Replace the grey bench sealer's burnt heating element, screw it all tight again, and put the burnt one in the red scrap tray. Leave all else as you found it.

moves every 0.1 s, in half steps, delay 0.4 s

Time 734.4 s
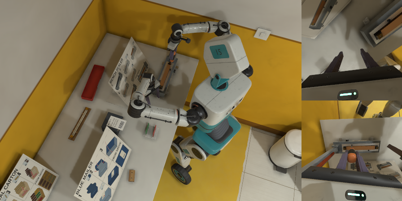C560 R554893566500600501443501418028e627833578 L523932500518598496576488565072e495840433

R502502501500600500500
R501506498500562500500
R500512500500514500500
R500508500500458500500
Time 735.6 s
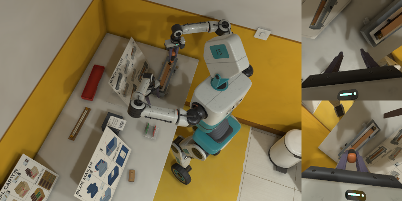C560 R554895566500600500408500460028e628832578 L523932500518598496576488565072e495840434

R500502500500392500500e499508502
R500502500500394500500
R500502500500394500500
R500502500500394500500e499508502
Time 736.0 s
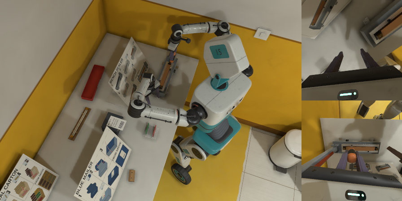C560 R554895566500600500465500406028e628835579 L523932500518598496576488564072e495840433

R500502500500394500500
R500502500500394500500
R500502500500394500500e499510502
R500502500500394500500
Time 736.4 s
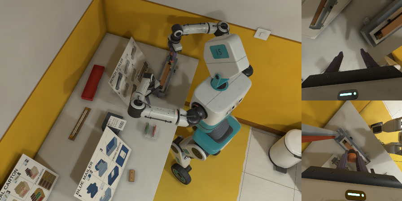C560 R554895566500600500535500406028e627837579 L523932500518598496576488565072e495840433

R500502500500394500500
R500502500500394500500e497506501
R500502500500394500500
R500502500500394500500
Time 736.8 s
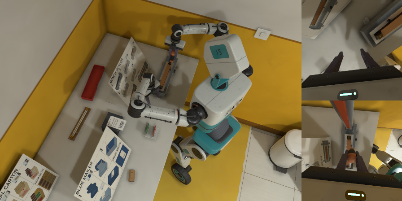C560 R554895566500600500592500461028e627839580 L523932500518598496576488564072e495840433

R500502500500394500500e497508501
R500502500500392500500
R500502500500400500500
R500502500500438500500
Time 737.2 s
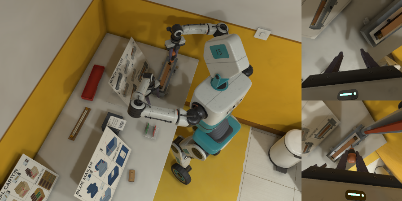C560 R554894566500600500588500548028e627841580 L523932500518598496576488565072e495840434

hold
hold
hold
R500496500e499490497
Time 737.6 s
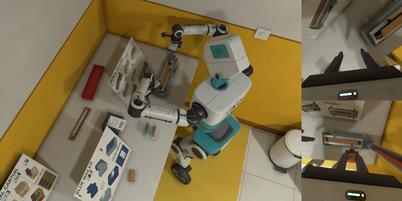C560 R554894566500600500535500594028e627843580 L523932500518598496576488565072e495840434

R500490500500508500500
R500490500500546500500
R498494499500586500500
R498498499500602500500e499490497
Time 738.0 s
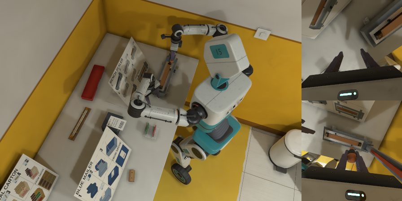C560 R554894566499600500518500598028e626843580 L523932500518598496576488564072e495840434

R500500500500604500500
R500500500500606500500
R500500500500606500500e503490499
R500498500500606500500
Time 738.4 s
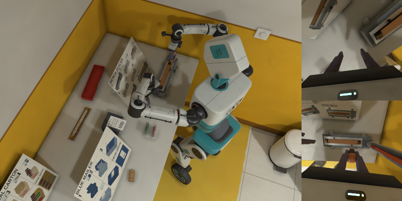C560 R554893566500600500541500591028e626841580 L523932500518598496576488564072e495840433

R500498500500606500500
R500500500498606499500e501490498
R500500500500606500500
R500498500500606500500
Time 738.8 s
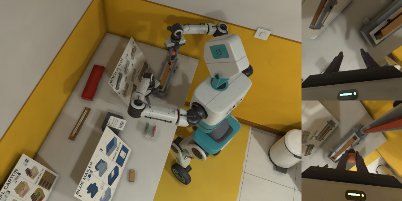C560 R554893566500600500597500525028e627840580 L523932500518598496576488565072e495840433

R500500500500606500500e505486497
R500500500500608500500
R500498500500606500500
R500498500500606500500
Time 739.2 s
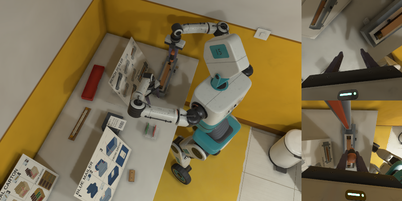C560 R554893566500600500585500447028e627837579 L523932500518598496576488565072e495840434

R500500500500606500500e503486497
R501500498500606500500
R501500498500606500500
R500500500500606500500e501488496
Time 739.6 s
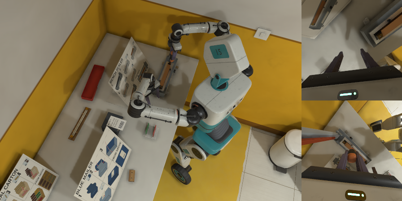C560 R554893566500600500520500402028e627835579 L523932500518598496576488564072e495840434

R499500502499606502500
R500498500499606502500e505486497
R500498500498606499500
R500500500500606500500e502484494
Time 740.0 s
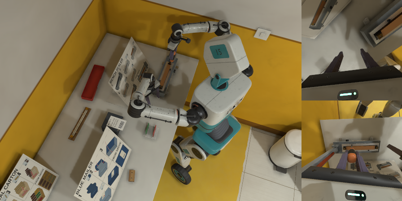C560 R554893566500600501443501418028e628833578 L523932500518598496576488564072e495840434

R500502500500600500500
R500506500500562500500
R500510500500514500500
R500508500500456500500e501504503
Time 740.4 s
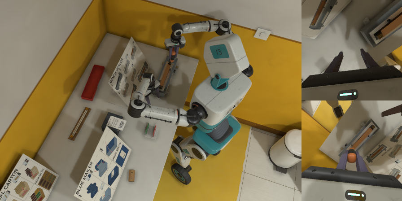C560 R554893566500600500401500484028e628830577 L523932500518598496576488565072e495840434

R500504500500412500500e501506503
R500502500500394500500
R500502500500398500500
R500502500500436500500
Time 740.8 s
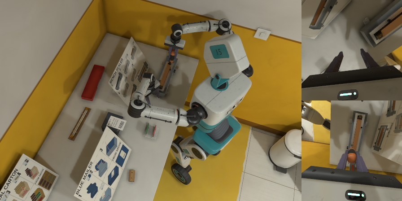C560 R554894566500600500405500530028e628829577 L523932500518598496576488565072e495840434

R499502502500476500500
hold
hold
R500502500500458500500
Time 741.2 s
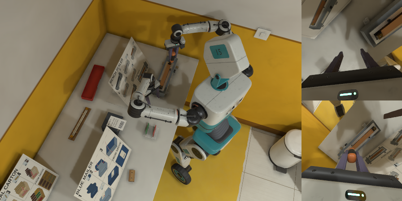C560 R554894566500600500408500460028e628831578 L523932500518598496576488565072e495840434

R500502500500414500500e501508503
R500502500500400500500
R500502500500398500500
R500502500500398500500e499512504
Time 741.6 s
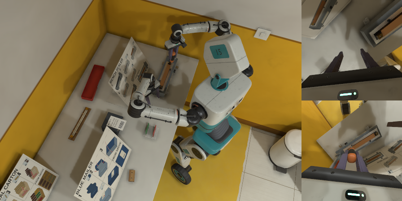C560 R554894566500600500413500450028e628832578 L523932500518598496576488564072e495840434

R500502500500398500500
R500502500500398500500e501508503
R500502500500398500500
R500502500500396500500
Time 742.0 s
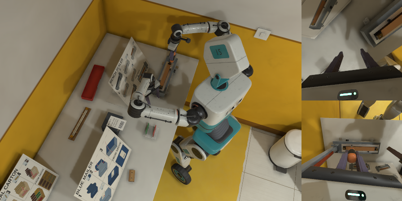C560 R554894566500600500466500406028e627834579 L523932500518598496576488564072e495840433

R500502500500396500500e501510503
R500502500500398500500
R500502500500406500500
R500502500500440500500
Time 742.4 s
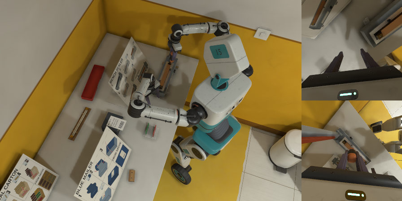C560 R554894566500600500542500409028e627836579 L523932500518598496576488565072e495840434

hold
hold
hold
R500474500e499482496
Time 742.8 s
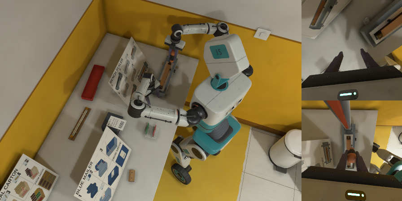C560 R554894566500600500593500463028e627839580 L523932500518598496576488564072e495840434

R502446492500498500500e501468492 L499494502500502500497
R519444462498484499500e506470494 L504462508502506501500
R537460430497472497500 L510432522501512503500
R547474412497464497500 L520446550503528505500
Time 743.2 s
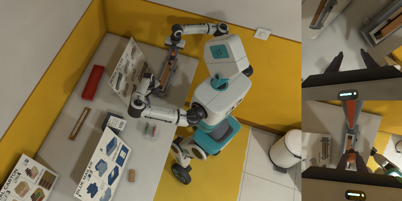C560 R554894566500600500596500472028e627839580 L523932500518598496576488564072e495840433

R549484405497462497500 L531478579504542506500
R549488405496462494500e502474492 L536494591506550506500
R552488403496460494500e502462488 L535494593506552508500
R553488401495460496500e494472486 L537494594508550509500
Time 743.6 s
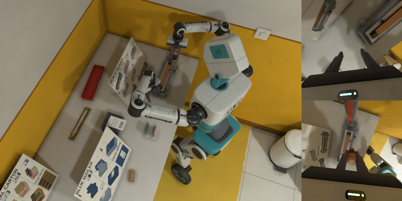C560 R558884558501600499598499483028e628834579 L524925502517598496579488561072e496837434

R550488403495460496500e484482484 L537496594508550507500
R550488403496460494500e474486481 L535498593508550507500
R550488403496460494500e468484475 L535496595508550507500
R550488403495462496500e465484472 L537496596508550507500
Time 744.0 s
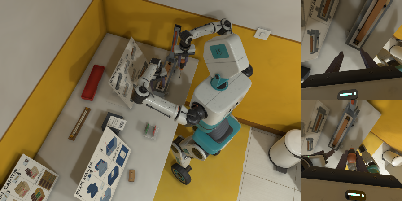C560 R569881537504600498599496513028e629828577 L531921520511599494595491529069e501835455

R548488410495464496500e464484469 L535494589508548507500
R528492444497478497500 L520498555507530504500
R509496480
R499498497498500499500
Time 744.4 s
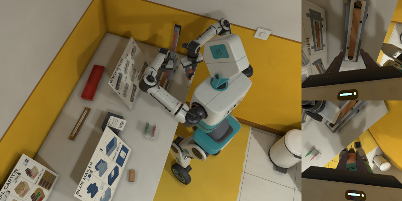C560 R580879516508600498590494542028e624824573 L539920541504600496599496491069e511837475

hold
R500500500
hold
L501520503
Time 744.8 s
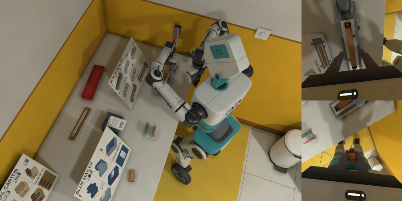C560 R587877503510600498582493557028e619822568 L544919553500600499595500468069e519839484

L503556503
L505572504
L501560503
L500540500
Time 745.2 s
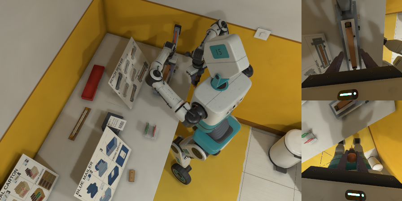C560 R587877503510599497582494557028e619822569 L544920553500600500595500468069e519839483

L500526500
L500514500
hold
hold
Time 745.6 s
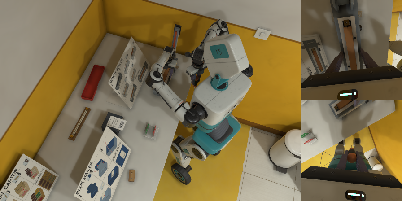C560 R587877503510600497582494557028e619822569 L545933554500600500595500468069e520846486

L500500500
L500496500500502500460
L500494500500502500460
L500496500500500500460
hold
L500500500500500500460
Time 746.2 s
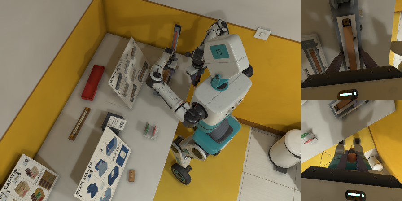C560 R587877503510600497582494557028e619822569 L545935554500600500595500468069e520847486

L500500500500500500490
L500500500500500500490
L500500500500500500490
hold
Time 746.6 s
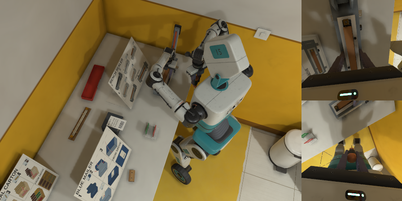C560 R587877503510599497582494557028e619822569 L545934554500600500595500468057e520847486

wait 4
L500478500
L503456499
L518438491
L538436479
L562470465
L580512454498498499500
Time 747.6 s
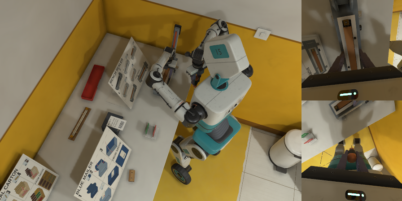C560 R587877503510599497582494557028e619822569 L545931554500600500595500468057e520846486

L587536450
L582542455e518500516
L561556467
L533566483
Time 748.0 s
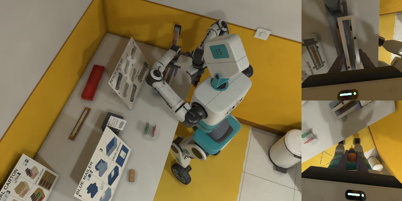C560 R587877503510599497582494557028e619822569 L555923548500600500595500468057e519839484

L513572492
L503570499
L500554500
L500532500
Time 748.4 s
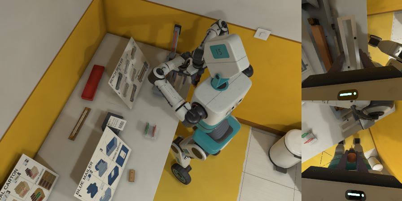C560 R587877503510600497582494557028e619822569 L570934540500600500595500469057e523840487

L500514500
hold
hold
hold
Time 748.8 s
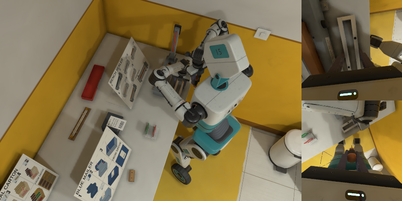C560 R587877503510599497582494557028e619822569 L571947539500600499595500469057e524848490

L498500499500500500513
hold
hold
hold
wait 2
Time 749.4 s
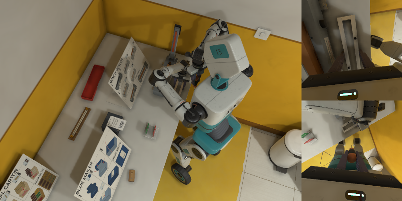C560 R587877503510600497582494557028e619822569 L571948539500600500595500469057e524849490

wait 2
L500472500
L499442502500500500475
L492418504
L480410508
L452428525
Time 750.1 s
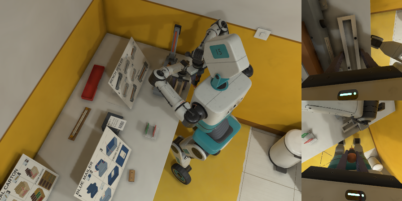C560 R587877503510599497582494557028e619822569 L571948539500600500595500469070e524849490

L426456539
L411476547
L412488545
L430510536
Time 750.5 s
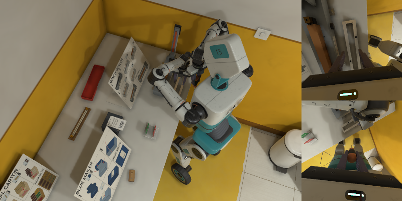C560 R587877503510600497582494557028e619822569 L569932540500600500595500469045e522840487

L450530526501502503500
L474538515
L492532506
L500518500500500500500
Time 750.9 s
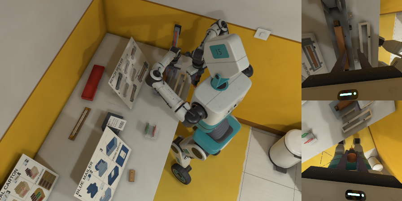C560 R587877503510600497582494557028e619822569 L551925549501600500595499469045e519841484

hold
hold
L500500500500500500497
hold
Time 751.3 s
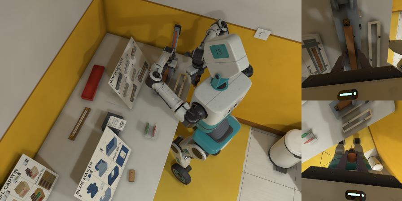C560 R587877503510600497582494557028e619822569 L544932553500600500595500468045e519846485

hold
hold
L500500500500500500497
hold
L500500500502500501497
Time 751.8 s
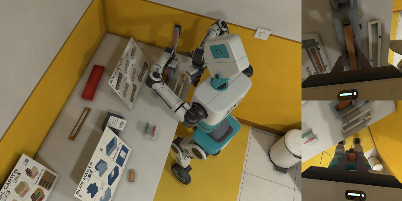C560 R587877503510599497582494557028e619822569 L544933553500600500595500468045e519846485

hold
L500498500500500500497
hold
L502500501500500500497
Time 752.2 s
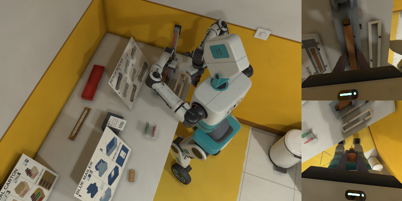C560 R587877503510599497582494557028e619822569 L544933553500600500595500468036e519846485

hold
L500500500500500500497
hold
L501500498500500500497
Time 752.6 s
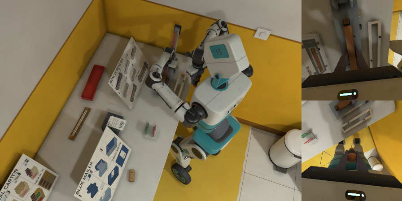C560 R587877503510600497582494557028e619822569 L544933553500600500595500468030e519846485

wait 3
L502482501
L501460498
L492434491
L481424479e486452472
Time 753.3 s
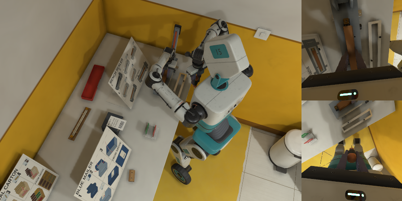C560 R587877503510599497582494557028e619822569 L544933553500600500595500468026e519846485

L459446457
L439478434
L430496425498498499500
L428498422
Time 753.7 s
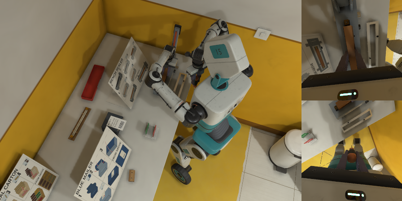C560 R587877503510599497582494557028e619822569 L544925552500600500595500468026e518842483

L430498423
L431502426
L435516429
L442532437e476510436
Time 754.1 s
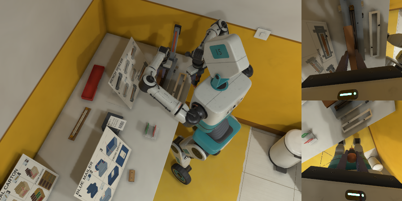C560 R587877503510600497582494557028e619822569 L534917542500600501595500468026e508836469

L462550456
L480560477
L490568491
L497570497
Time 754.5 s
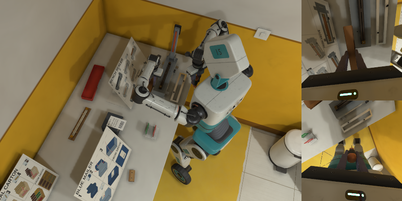C560 R587877503510600497582494557028e619822569 L517918523500600501595500468026e499837451

L500568500
L500564500
L500550500
L500532500
